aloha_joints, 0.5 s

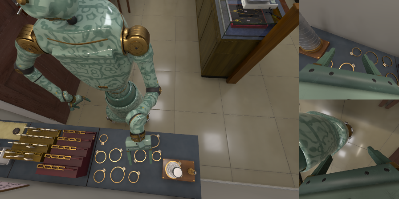R joints 6 55 -73 85 -138 31 0, 127 -320 546, -10 23 -97, 48 -84 -25, 110. L joints 20 14 -8 121 29 -96 -132, 554 270 954, 79 10 -60, 12 -99 0, 84. Torso joints 328. Base. Camera 539 338 1650, -40 -6 -92, -6 100 -4
[0.343, 0.242, -0.134, 2.109, 0.505, -1.675, -2.300, 0.76, 0.104, 0.952, -1.272, 1.477, -2.412, 0.540, -0.004, 1.00, 0.328, 0.000, 0.000, 0.000]

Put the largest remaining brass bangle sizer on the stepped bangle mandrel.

[0.509, 0.086, -0.348, 1.786, 0.304, -1.556, -2.244, 0.76, 0.103, 0.953, -1.271, 1.479, -2.414, 0.541, -0.002, 1.00, 0.327, 0.000, 0.000, 0.000]
